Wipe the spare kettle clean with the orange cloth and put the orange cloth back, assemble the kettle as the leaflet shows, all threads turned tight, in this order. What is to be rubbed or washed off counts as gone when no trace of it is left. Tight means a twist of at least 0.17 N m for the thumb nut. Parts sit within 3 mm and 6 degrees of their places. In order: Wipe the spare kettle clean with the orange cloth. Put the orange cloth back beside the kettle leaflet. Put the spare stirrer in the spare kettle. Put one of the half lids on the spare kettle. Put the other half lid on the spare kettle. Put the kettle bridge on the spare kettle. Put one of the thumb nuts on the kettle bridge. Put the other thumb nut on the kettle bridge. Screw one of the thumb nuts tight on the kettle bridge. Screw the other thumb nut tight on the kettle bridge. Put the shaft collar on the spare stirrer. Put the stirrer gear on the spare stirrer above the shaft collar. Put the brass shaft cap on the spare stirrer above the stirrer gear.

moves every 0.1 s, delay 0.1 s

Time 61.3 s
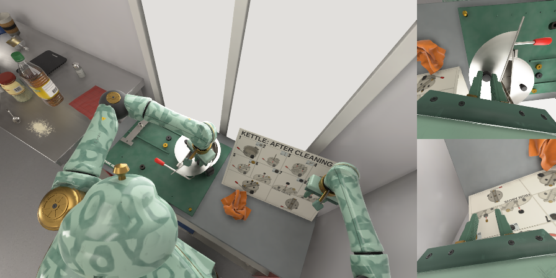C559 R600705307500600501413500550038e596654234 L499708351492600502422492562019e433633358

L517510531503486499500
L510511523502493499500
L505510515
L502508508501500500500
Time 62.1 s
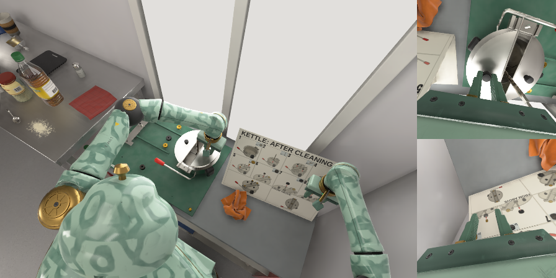C559 R600705307500600501413500550038e596654234 L505714362492600504414491551019e439638357

hold
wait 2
L500505500
L500511501
L500510501
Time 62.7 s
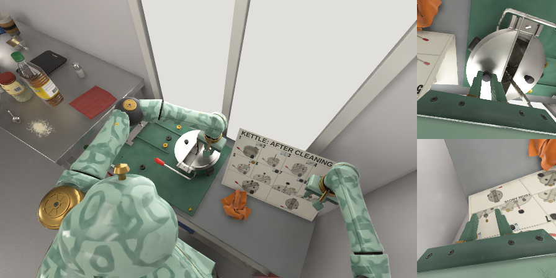C559 R600705307500600501413500550038e596654234 L505716362492600504414491551019e440640357

L499507500500500500510
L499503499500500499504
hold
L501500499500500500500
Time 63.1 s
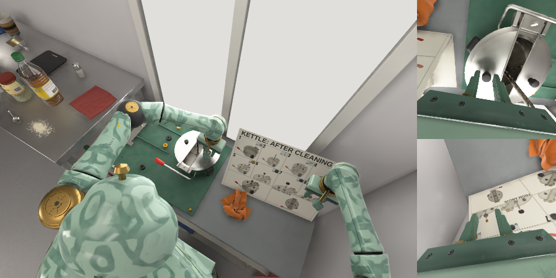C559 R600705307500600501413500550038e596654234 L505719362493600504414492551023e439642357

L502500499
L502500498
hold
L501500499
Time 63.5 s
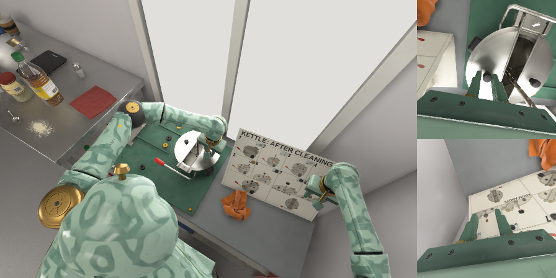C559 R600705307500600501413500550038e596654234 L506719362493600504414492551023e440642357

L501500499
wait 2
L500499499500500500507
L500498499
L499492500
